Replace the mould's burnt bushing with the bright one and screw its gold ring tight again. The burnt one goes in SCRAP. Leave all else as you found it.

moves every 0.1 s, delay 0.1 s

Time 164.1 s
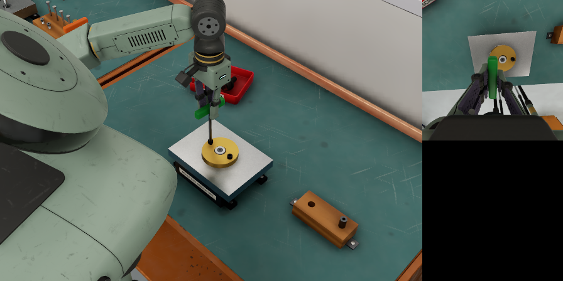C546 R497702470500600500565500424014e411667464

R500497501500456501500
R500499500500446500500
R499500500500445500500e496485490
R499499500500444500500e498496497
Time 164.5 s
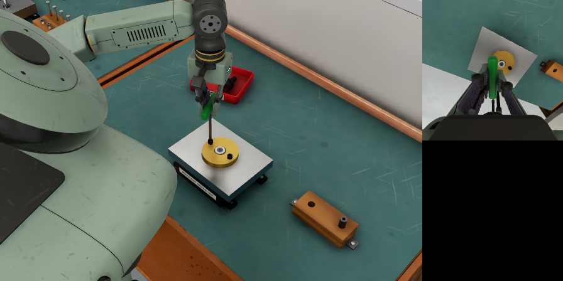C546 R497701470500600500599500484014e410658459

R500500501500444500500e499497498
R500500500500445500500e499499499
R499499499500445500500e500502501
R499500500500444500500e499500499
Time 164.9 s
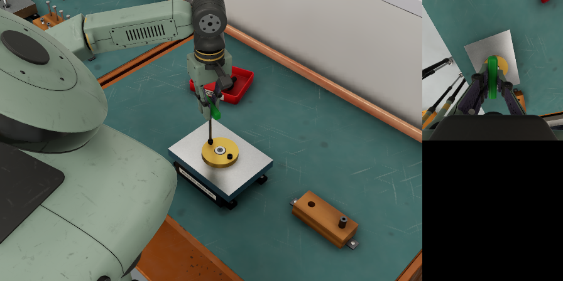C546 R497701470500600500579500562014e409658458

R500500500500445501500e500498499
R500500499500446501500e501501501
R500499499500444500500e500501500
R500500500500444500500e499501500
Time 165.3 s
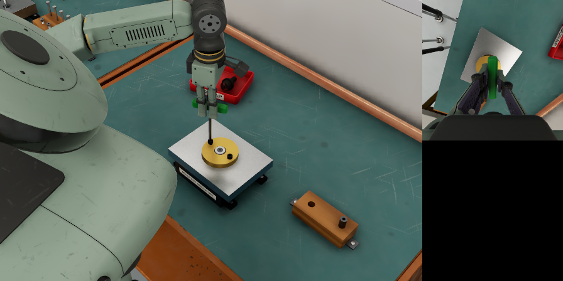C546 R497701470500600500509500600014e409658458

R500500500500445500500e500500500
R500500499500444501500e500498499
R500500499500443501500e501498499
R500499499500445500500e501503502
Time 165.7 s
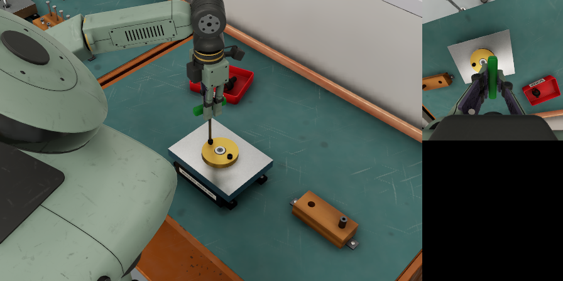C546 R497701470500600500433500574014e409658458

R501500500500445500500e500500500
R501500500500444501500e501497499
R500499500500444501500e501501501
R500499500500445500500e501504503
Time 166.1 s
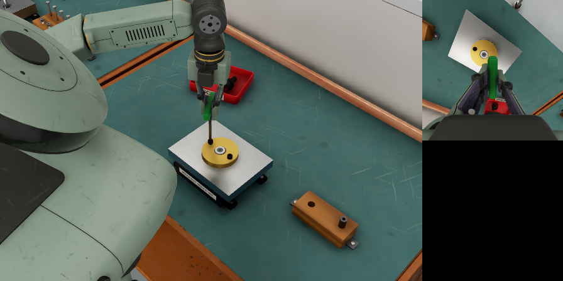C546 R497701470500600500400500501014e409658458

R500500500500445500500e500498499
R501500500500445501500e500496498
R501500500500444501500e501498499
R500500501500445500500e499491494
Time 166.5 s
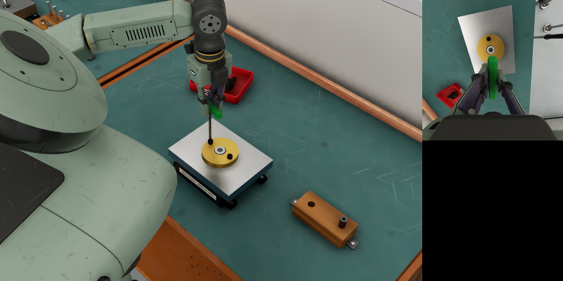C546 R497701470500600500430500428014e409657458

R500500501500448500500e499494496
R500501500500467500500e500501501
R500504500500487500500
R500505500
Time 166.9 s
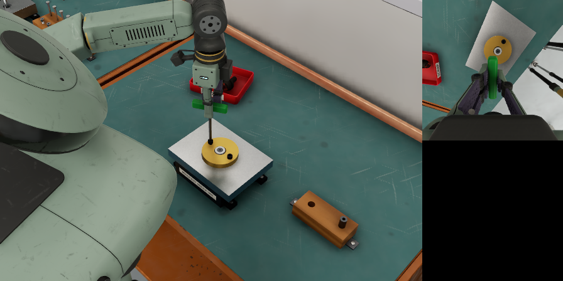C546 R497702470500600500473500404014e409656457

R500505500
hold
hold
R500501500500523500500
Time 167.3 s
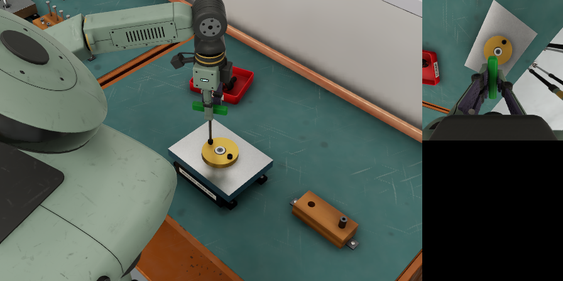C546 R497703470500600500474500404014e409657457

R500502500500546500500
R500502500500555500500e505529517
R499502500500557500500
R499502500500556499500e500514506
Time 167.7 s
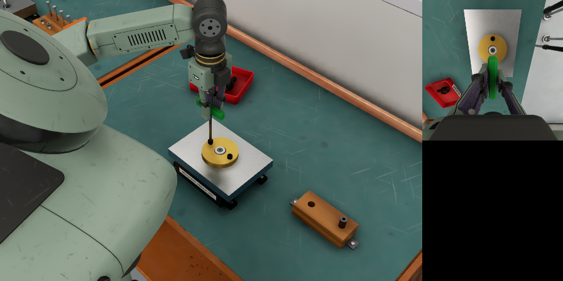C546 R497703470500600500416500445014e411667463

R499502500500557499500e498500499
R499502500500557500500e499499499
R499502500500558500500e500501500
R499502501500556500500e500501500
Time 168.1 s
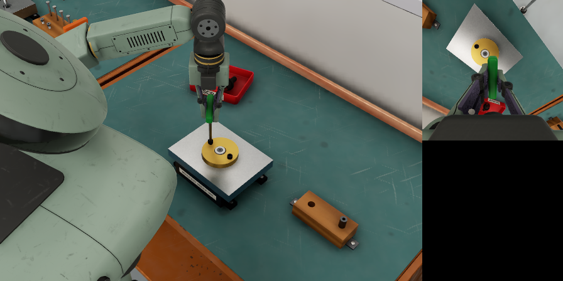C546 R497703469501600500401500515014e410667463

R499502501500556500500e500500500
R499502501500556500500e500500500
R499502501500556500500e500498499
R499502501500555500500e501502501
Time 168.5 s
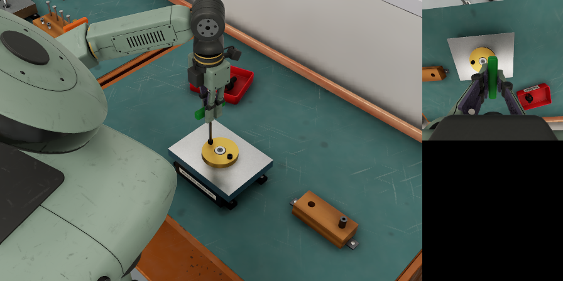C546 R497703470501600500452500588014e410667463

R500502501500557500500e501500500
R500502501500557501500e502502502
R500502501500557500500e501501501
R500502501500556500500e499496498
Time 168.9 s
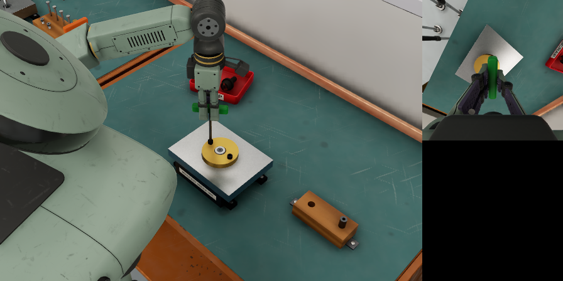C546 R497703470500600500532500595014e410668464

R500502501500556500500e500498499
R500502501501556500500e500502501
R500502501500557500500e500500500
R500502501500556500500e501501501
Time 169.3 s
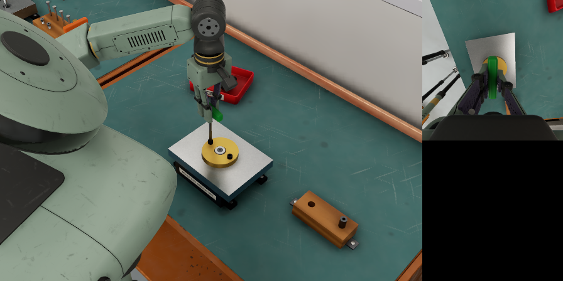C546 R497703470500600499592500540014e411668463

R500502501501556500500e500500500
R500502501501557500500e499498499
R500502501500556500500e500500500
R500502500500557500500e500498499
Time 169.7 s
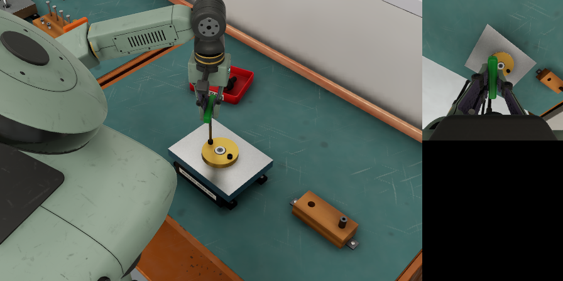C546 R497703470500600500592500461014e411668464

R500501500501553500500e501503502
R500498500501533500500
R500494501500509500500
R500494501500479500500
